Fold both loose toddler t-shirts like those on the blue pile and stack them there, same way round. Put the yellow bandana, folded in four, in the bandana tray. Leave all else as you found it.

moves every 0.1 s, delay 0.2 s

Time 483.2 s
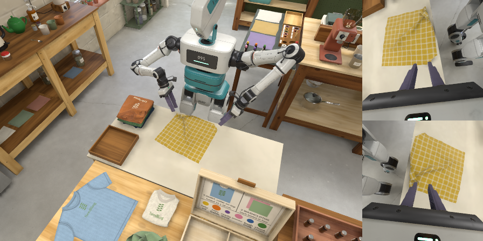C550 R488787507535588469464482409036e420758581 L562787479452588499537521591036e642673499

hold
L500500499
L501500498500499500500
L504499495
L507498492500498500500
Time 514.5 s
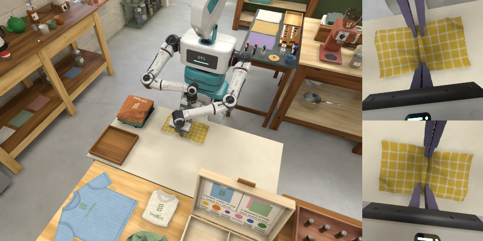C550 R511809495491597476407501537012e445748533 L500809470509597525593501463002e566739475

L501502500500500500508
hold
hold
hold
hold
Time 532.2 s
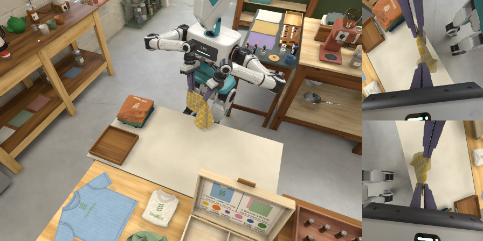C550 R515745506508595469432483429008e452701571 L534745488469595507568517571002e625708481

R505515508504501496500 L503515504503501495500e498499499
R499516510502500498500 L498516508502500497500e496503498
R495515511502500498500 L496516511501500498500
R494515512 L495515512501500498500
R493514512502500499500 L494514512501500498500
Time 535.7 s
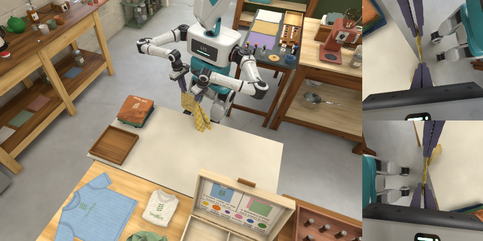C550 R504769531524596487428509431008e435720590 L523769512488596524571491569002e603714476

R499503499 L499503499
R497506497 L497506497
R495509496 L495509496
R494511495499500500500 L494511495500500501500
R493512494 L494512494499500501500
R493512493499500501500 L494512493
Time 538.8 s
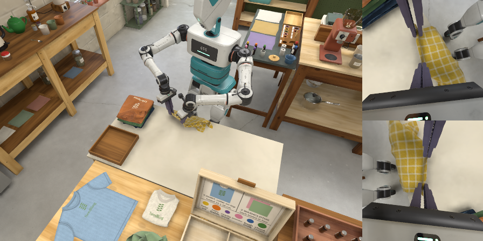C550 R481801509519597482428501430008e437733589 L500801490483597520572499569002e586728477

R491508491 L491508492
R493506493 L493507493
R495505495 L495505495
L497502497
R499501499
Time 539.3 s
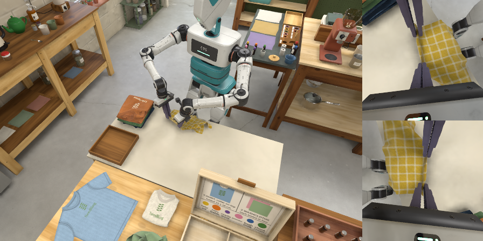C550 R477805504518597482428500431008e439735587 L496805485482597519572500569002e582730478

L500500500
hold
R500500500500500500531 L500500500500500500534
hold
hold
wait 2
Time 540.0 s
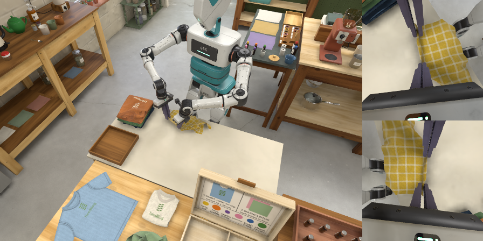C550 R476806504518597481428500431018e439735587 L495806484482597519572500569002e581730478

hold
hold
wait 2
R498496497 L497497498
R496492493 L493493496
R493487491 L491486493
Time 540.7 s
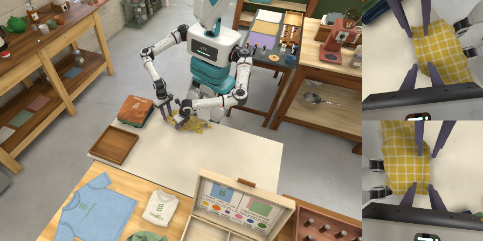C550 R476806504518597481428500431039e439735587 L495806484482597519572500569036e581730478

R490482493 L493481491
R490479498499500499500 L497479491501500501500
R491478502497500498500 L502479492503500503500
R492478506497499497500 L506479491503500503500
R493480508497500496500 L508480492503500503500
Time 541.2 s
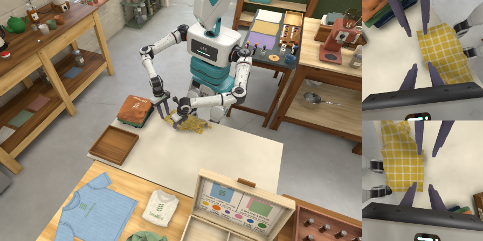C550 R471797501519596480428500431039e439732586 L492797480481596520572500569036e578727479

R496486508498504494500 L507486496502503502500
R501492510499507492500 L504492499501507501500
R506497513501510491500 L499497503499510500500
R508500515502512490500 L497500506498512499500
R510500518502513490500 L495501508497513499500
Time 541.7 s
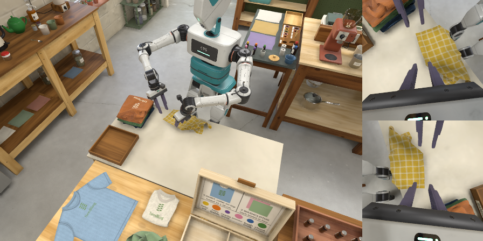C550 R470789505527593475423505436039e434730594 L495789478479594525577501564036e583725477

R511500521502512490500 L494501509497512499500
R512500522503511491500 L494501511497511499500
R512500521503510492500 L494502511498511499500
R512500521502510492500 L493502510498510499500
R512500522502510492500 L493501510498509499500
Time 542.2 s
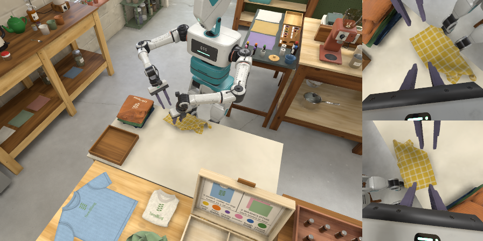C550 R475789516537588471413522455039e430734606 L492790483486596524589502545036e576724479

R511500522502509492500 L493501511498509499500
R512500521502509492500 L493501511498510499500
R512500520502509492500 L492501511498510499500
R512500521502510492500 L492501511498510500500
R512500521502511491500 L492502512498510500500
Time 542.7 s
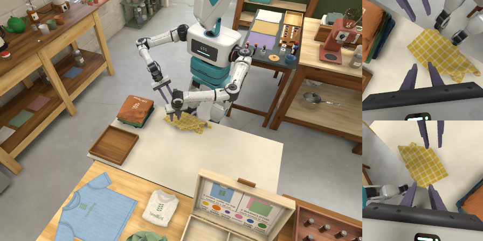C550 R482789528544583467411536473039e428736620 L488791489492597523596501528036e569723481

R512500521502511491500 L492502512497511499500
R510501519502512490500 L492502511497512499500
R509501515502512490500 L493501511497513499500
R508501510501512490500 L494502509497513500500
R506501505499513490500 L495502507497513500500
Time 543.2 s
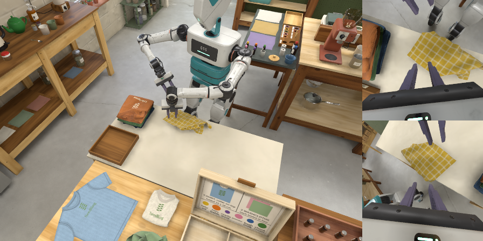C550 R488789539550577459415552494039e428736635 L483791495498598519600501506036e561723485

R504502503497513491500 L496503506498512500500
R503503503495513491500 L495502506498512501500
R503504502495513491500 L495503505497513502500
R503505502495514491500 L495503505497513502500
R502507502495514491500 L496503505497512501500
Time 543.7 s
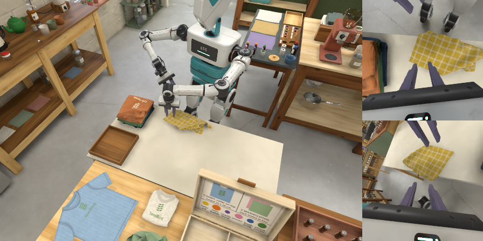C550 R490790541551567445425565510039e430736648 L481793498501599515599501485036e555722488

R502508502495513491500 L496503505497512501500
R501509501495513491500 L495503505498513501500
R501509501495513491500 L496504505498513501500
R502509500495513492500 L497504504497512501500
R501509500495512492500 L497504504497511501500
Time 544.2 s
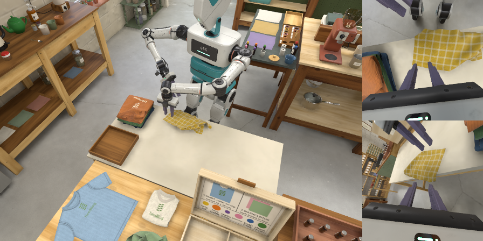C550 R491794542545552428441578520039e434737658 L478794501502600509592502461036e552722490

R501510500496511492500e520524517 L497503503498510501500
R500511500496511493500e526528519 L497503502498510501500
R499511500496512493500 L497504502498511501500
R498513500496513492500 L497504502498512501500
R498513500496513492500 L498504502498511501500
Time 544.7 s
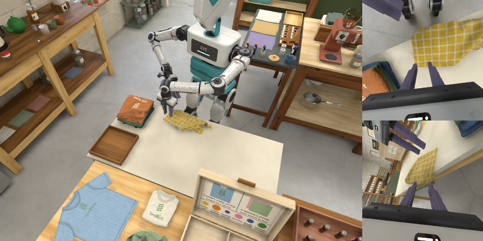C550 R492799542534539415459588524039e444749667 L477796503502600504582501442036e550723492

R498511500497510494500 L498503501498509501500
R498508500498507496500 L499502501498506501500
hold
hold
hold
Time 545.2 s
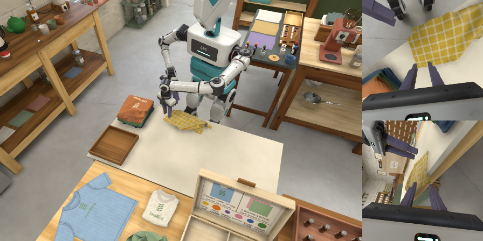C550 R491805542521530407476594525039e462762675 L475798504500600500570500428036e549723492

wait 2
R501502499500500500518 L500501499500500500505
R502504498 L500503499
R502506496 L500504499500499500500
R502507494 L499504499
R502507493 L499505499500499500500
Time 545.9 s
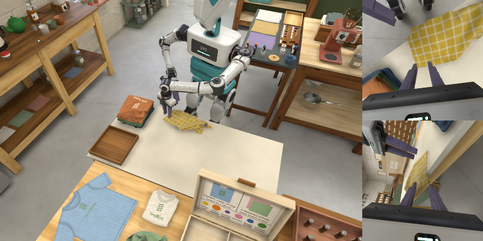C550 R491806542521530407476594525039e464764675 L476799503500600500570500428036e549723492

R502507493 L499505499500498500500
R502506493e506509494 L499505499
R503506493e507509495 L500505499500499500500
R502506492e505509494 L500504499500499500500
R502505491 L500504499500498500500
